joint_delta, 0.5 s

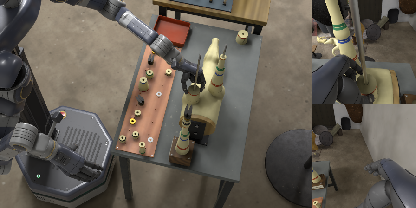R joints 99 42 -48 132 67 -100 41, 351 -337 442, 25 43 -87, 87 -50 0, 96, tips 15 -12 123, 21 106 124, 4 106 125, -13 107 122, -28 104 102. L joints 37 41 -70 80 18 -53 74, 624 120 231, 22 -45 -86, -90 -44 0, 29, tips 15 -16 124, 15 -74 125, 7 -45 63, -10 -43 56, -22 -42 50. Torso joints 679. Base. Camera 685 -826 1847, -11 46 -88, 97 25 1

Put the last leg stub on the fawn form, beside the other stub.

R500500501501501500500500 L582474478547529501433509t500507500i500492500m500500502r500501502l501501501 B500500500
